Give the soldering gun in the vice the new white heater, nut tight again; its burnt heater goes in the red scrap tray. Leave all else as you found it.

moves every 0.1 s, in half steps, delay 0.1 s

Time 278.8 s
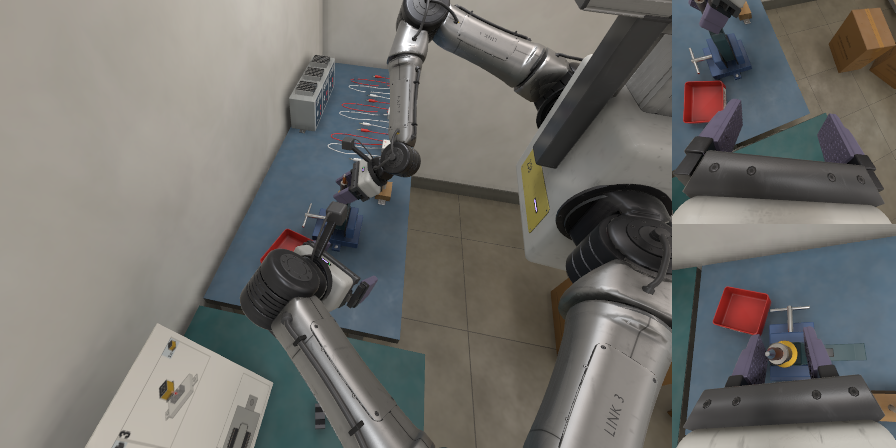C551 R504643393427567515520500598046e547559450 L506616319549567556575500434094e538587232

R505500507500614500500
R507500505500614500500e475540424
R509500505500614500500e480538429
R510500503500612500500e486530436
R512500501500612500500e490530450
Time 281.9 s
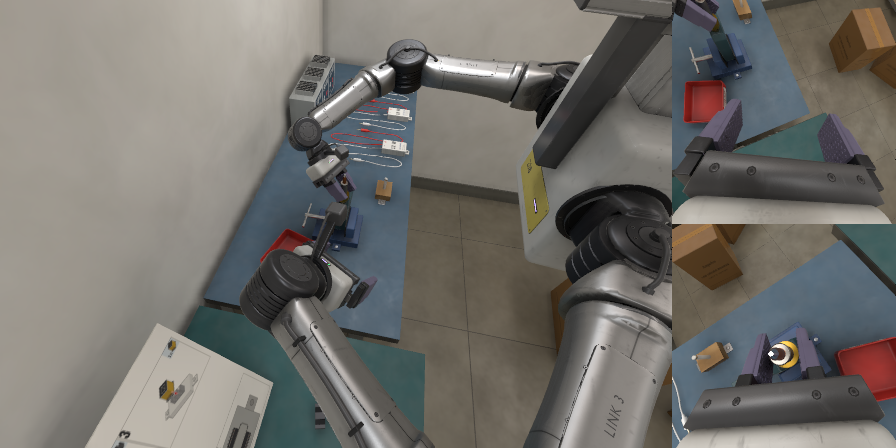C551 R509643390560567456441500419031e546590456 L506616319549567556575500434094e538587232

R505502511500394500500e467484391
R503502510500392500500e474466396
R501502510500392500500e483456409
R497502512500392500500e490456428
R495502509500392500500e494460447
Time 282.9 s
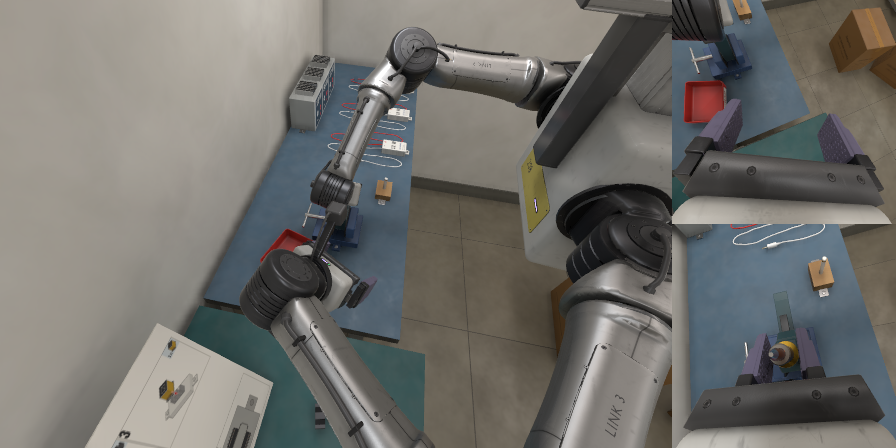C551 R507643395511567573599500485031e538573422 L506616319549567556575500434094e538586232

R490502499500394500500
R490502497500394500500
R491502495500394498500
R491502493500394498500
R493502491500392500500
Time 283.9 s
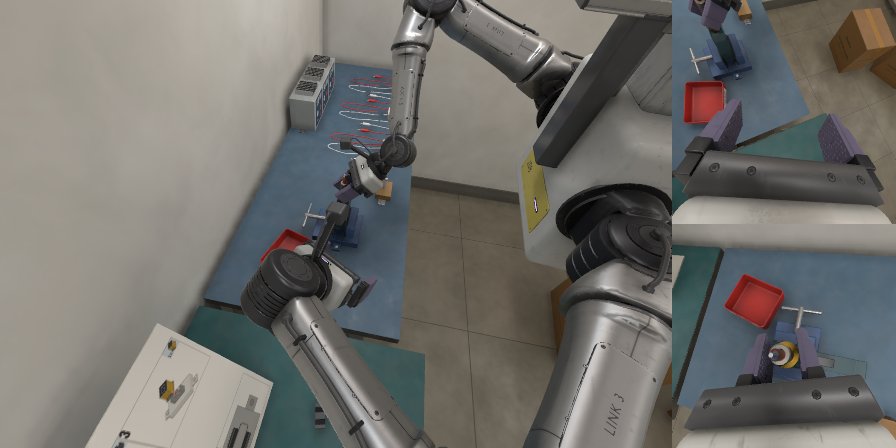C551 R503643391428567483477500597030e549551449 L506616319549567556575500434094e538587232

R508502487500392500500
R509502489500394500500
R511502491502398500500
R513502493502400500500
R513502495500398500500e489566511
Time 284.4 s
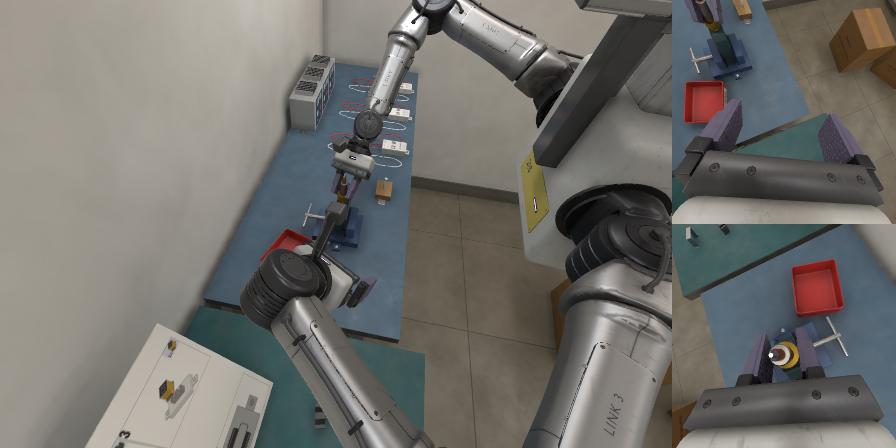C551 R505643389467567434411500545030e557559469 L506616319549567556575500434094e538587232

R512500497500396500500e472560481
R512500501500394500500e459548453
R512498503500394500500e452542432
R511498505500396500500e450532415
R507496505500412500500e459526421
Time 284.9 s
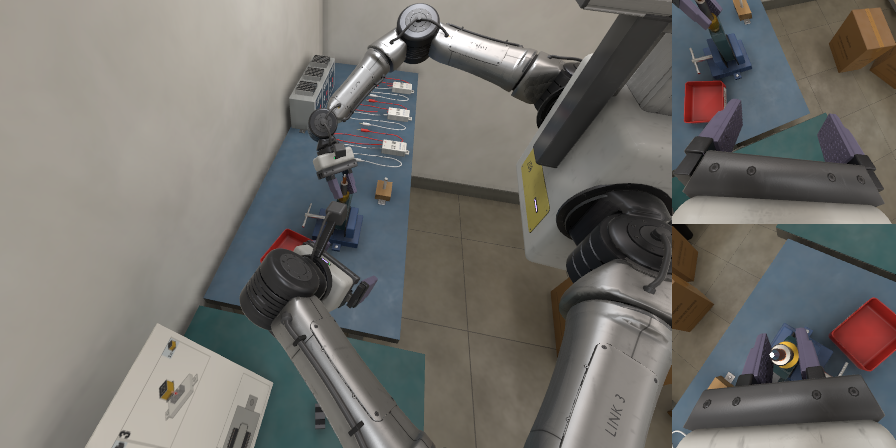C551 R509643389541567438417500444030e550574463 L506615319549567556575500434094e538586232

R505496505500434500500e471516436
R503498504500462498500
hold
R500500500500498500500
hold
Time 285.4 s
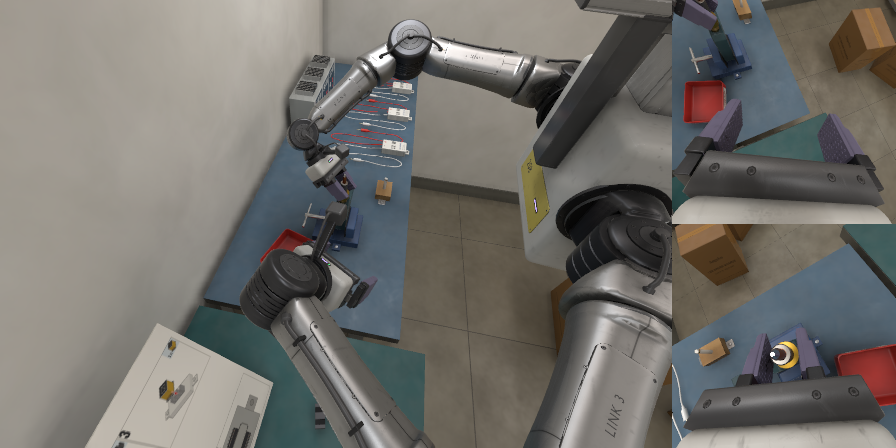C551 R509642390563567460446500416030e543578449 L506616319549567556575500434094e538587232

hold
R500502500
R500504500500500500516
R500504500
R500502500
hold
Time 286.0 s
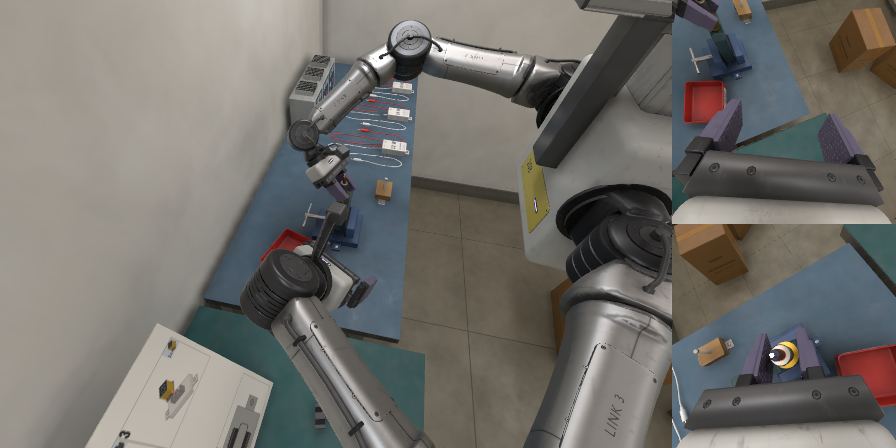C551 R510643390563567460446500416031e543578449 L506616319549567556575500434094e538587232

hold
hold
hold
R500494500
R500486500500500500486
R500472500500504500500
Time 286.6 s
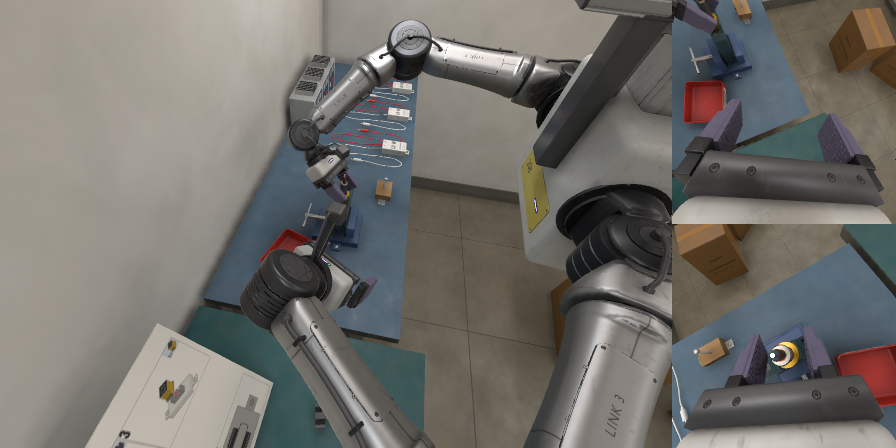C551 R510642390563567460446500416046e543578449 L506616319549567556575500434094e538587232

R500458500500508500500
R498452500500514500500e512462518
R498454498500522500500
R498466498500520500500
R500478500500514500500
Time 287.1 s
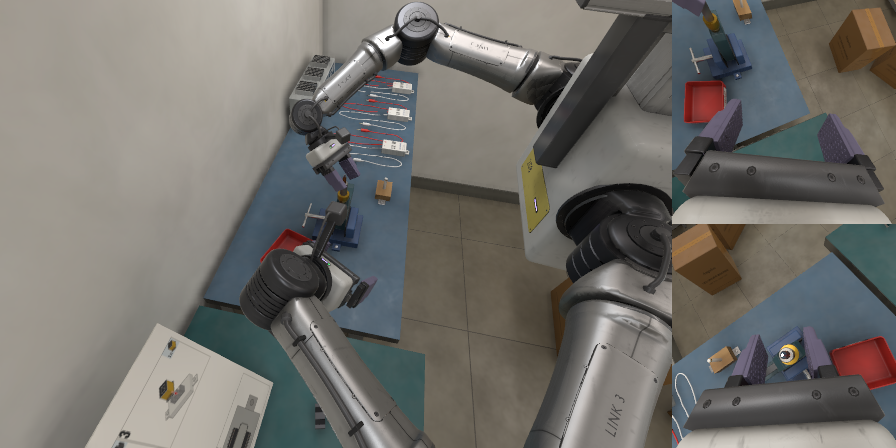C551 R509631389557567453436500423046e545570453 L506615319549567556575500434094e538586232

R500488500500508500500
hold
hold
R500500500500500500468
hold
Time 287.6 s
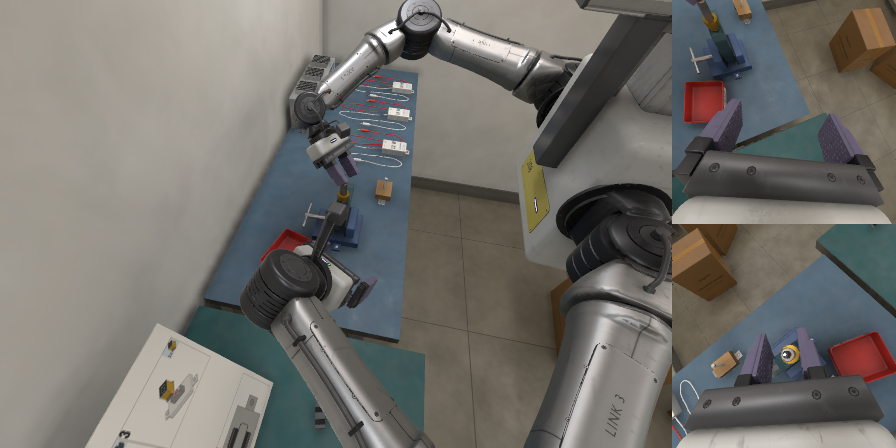C551 R509629389555567450432500426028e547568455 L506616319549567556575500434094e538586232

hold
hold
hold
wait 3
R500494500500494500500
R500488500500488500500
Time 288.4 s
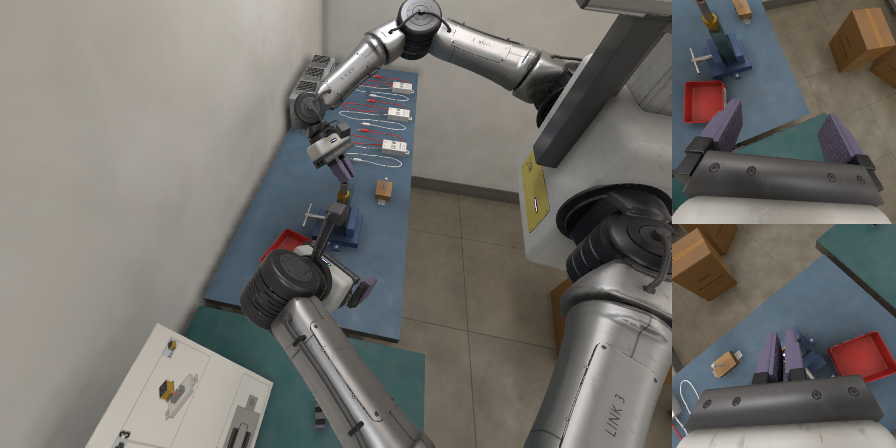C551 R509629389555567450432500426007e547568455 L506616319549567556575500434094e538586232

R502474500500478500500
R502464502500472500500
R500452502500480500500
R500446502e503470492
R500438502e508462497
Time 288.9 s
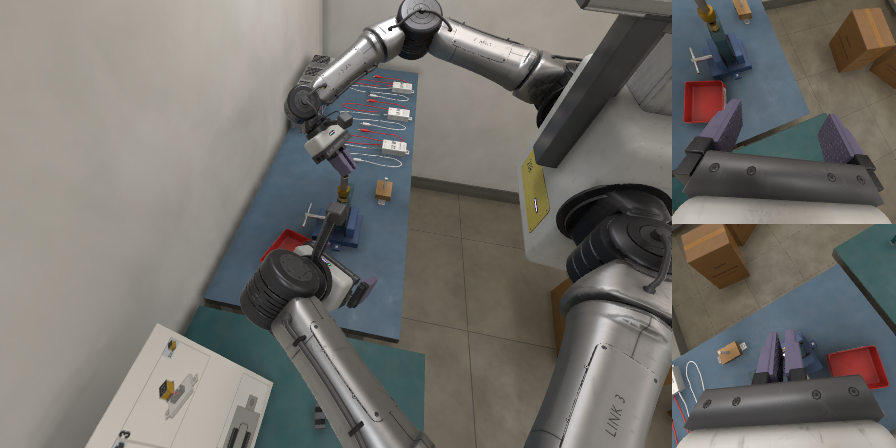C551 R509621390562567460446500416007e546566451 L506616319549567556575500434094e538586232

R497438508500504500500e510466503
R482452532500516500500e515478522
R469470561500528500500e520488539 L500500502500500500460
R458486580498536498500 L502502516500502500460
R455496585500538500500 L502504534500506500460
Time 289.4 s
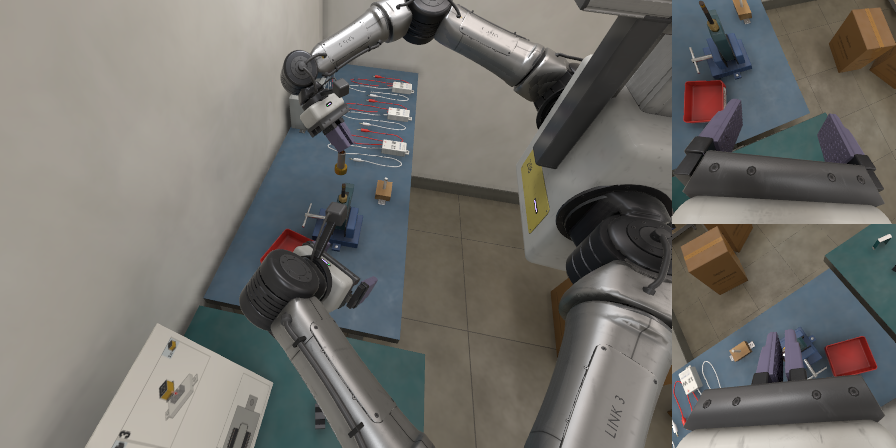C551 R506608396558567454438500422007e549558455 L506615319549567556575500434094e538587232

R455502587500540500500 L503506563500510500460
R455500585500540500500 L504508587500514500460
R455500587500538500500e516510532 L506510601500516500464
R453500587500538500500e517510526 L507508606500516500500
R454500585500540500500e513512524 L507508608500516500500
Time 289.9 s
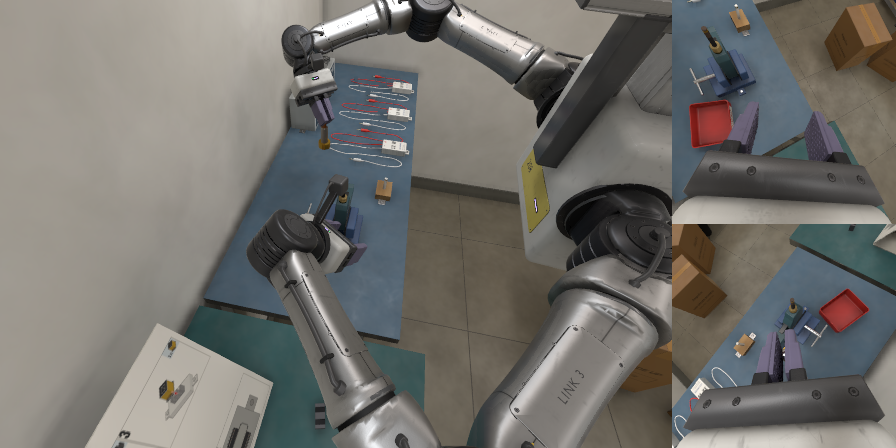C551 R494608419538567436414500449007e555562467 L507617337554567551568500427054e525588245

R455500585500540500500e510512519 L505510607500516500500
R455500587502538500500e506518515 L505510607500516500500
R453500587502538500500e501526510 L507510606500516500500
R455500585500538500500e496524503 L507508606500516500500
R458500578500536500500 L505510607502516502500
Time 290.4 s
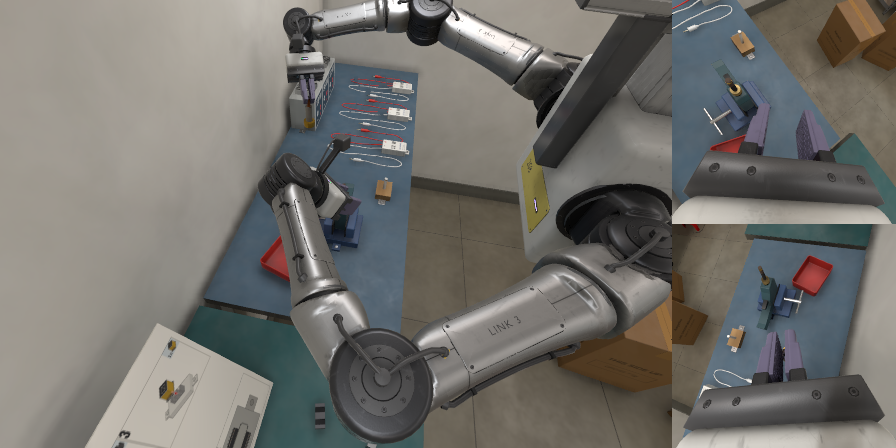C551 R482608443513567427401500483007e556566471 L508620366562567541556499417036e510591271

R469500559500526502500 L505514605502514502500e475504610
R480500536500516502500 L506522597500514500500e483506605
R490500517500508500500 L504544567500510500500
L502564536
L501566510
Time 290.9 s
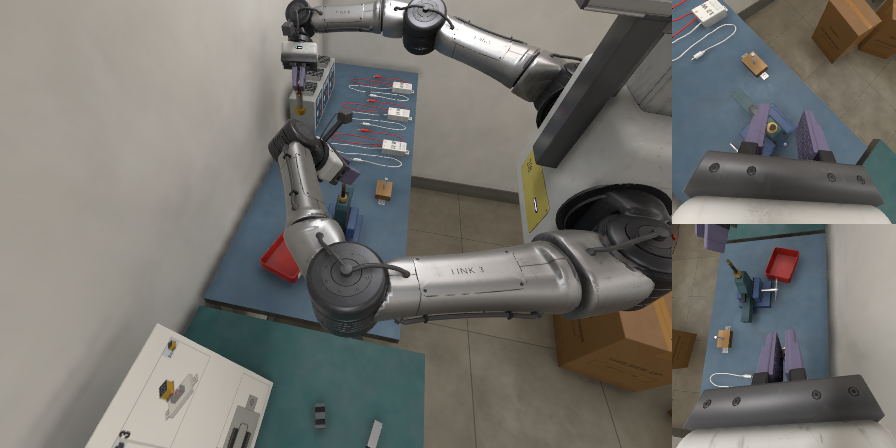C551 R474607457497567426400500504007e555571470 L510626392567567533544500410036e504593298

L500554500500500500500
L498536498
L498522502
hold
hold
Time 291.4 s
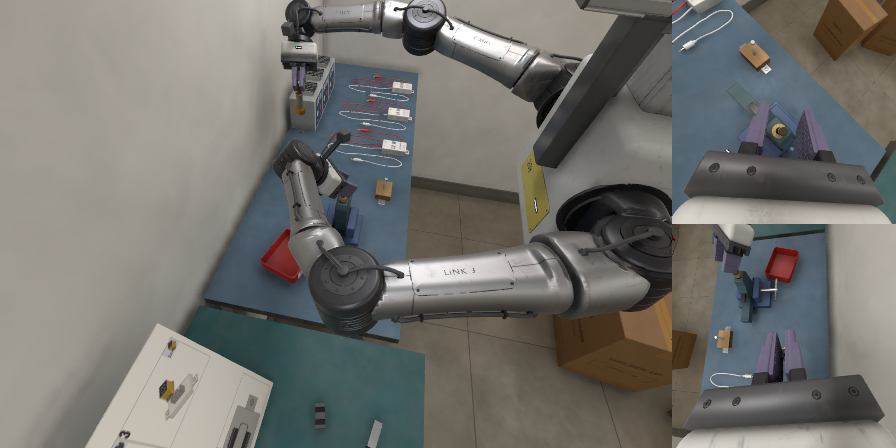C551 R474608457497567426400500504007e555571470 L510638393567567533544500410036e505600301

hold
hold
L500500500
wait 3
L498500498500500500464
hold
hold
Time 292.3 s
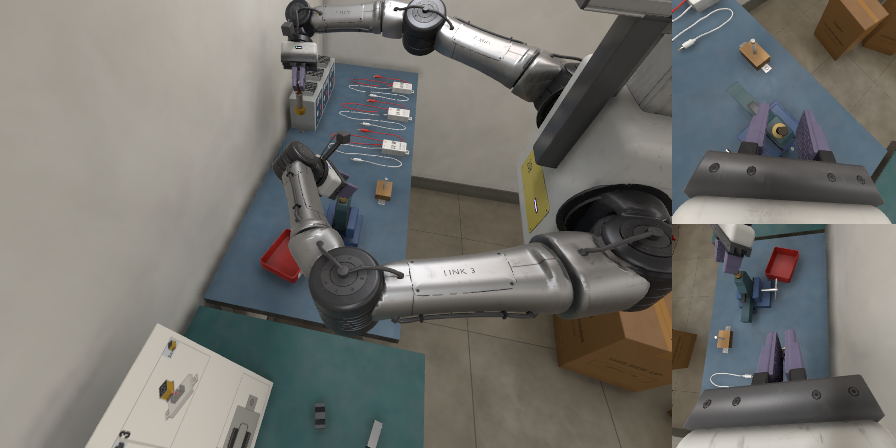C551 R474608457497567426400500504007e555571470 L510639393567567533544500410035e505600300

hold
hold
hold
hold
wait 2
L500496500
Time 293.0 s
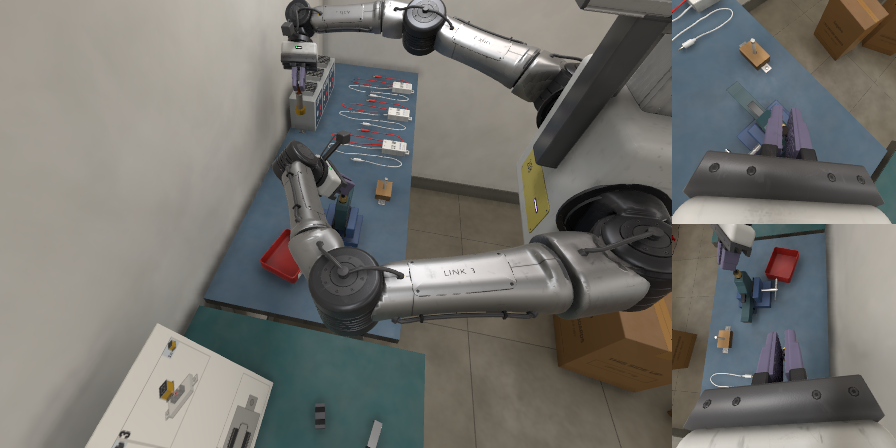C551 R474608456497567426400500504007e555571470 L510639393567567533544500410008e505600300

L500490500
L500478500
L498468500500500502500
L489462491497502508500e494464499
L476462481492504515500
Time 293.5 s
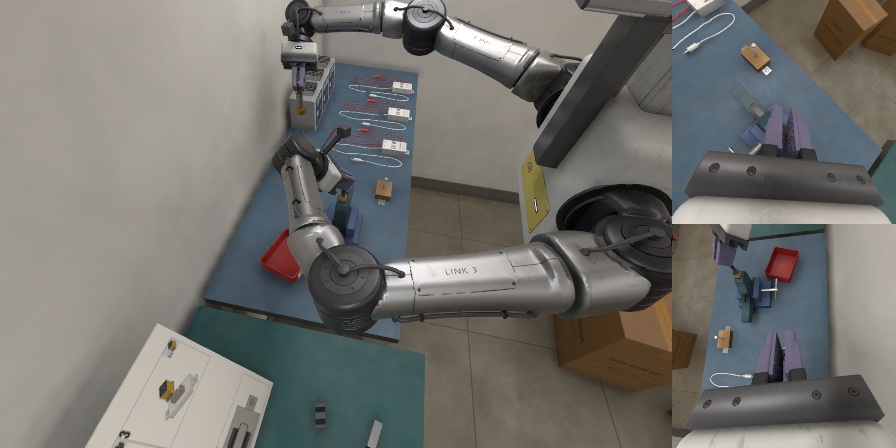C551 R475608457497567426400500504007e555571470 L509633393566568533544500410008e505598300

L463478471489506523500
L454496464486508529500
L450508462486508533500
L448510462486508535500
L446516459486510535500
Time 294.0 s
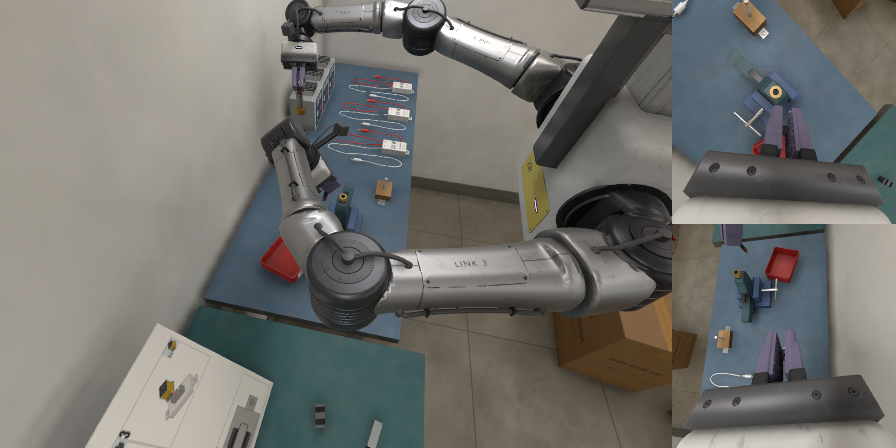C551 R475608457497567426400500504007e555571470 L498631384549585521538500408008e504588298

L446526459486508535500
L448542462488508535500e501482488
L450558462488508535500e501494488
R500500500 L452578466490508531500e499514494
L457592471491506527500
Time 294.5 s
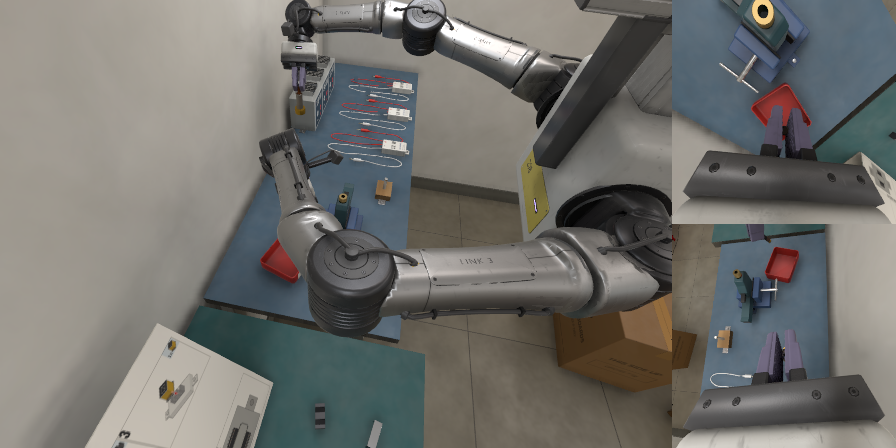C551 R474608457497567426400500504007e555571470 L486639374524597508532500405008e504583295

L463592473493506525500
L467586476493506523500
L474566481496504518500
L483542488497502512500
L491518495
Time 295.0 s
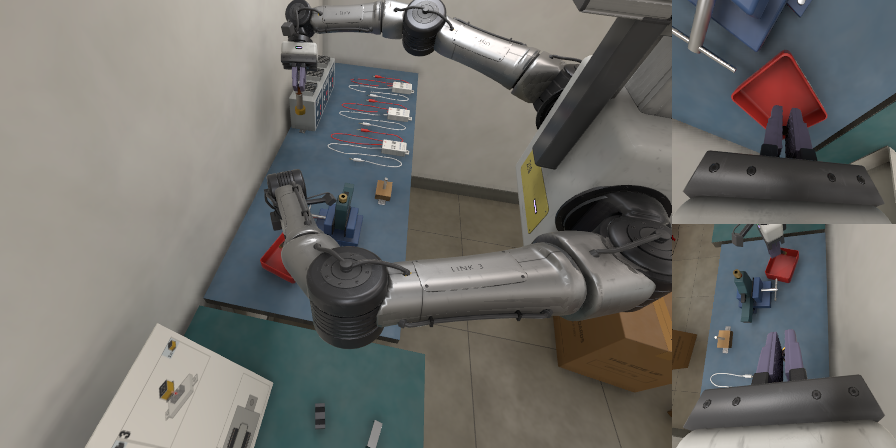C551 R475608456497567426400500504007e555572470 L476663367502600500526500404008e504592295

hold
L500500500
hold
L500500500
L500506500
L500512500
L500524500
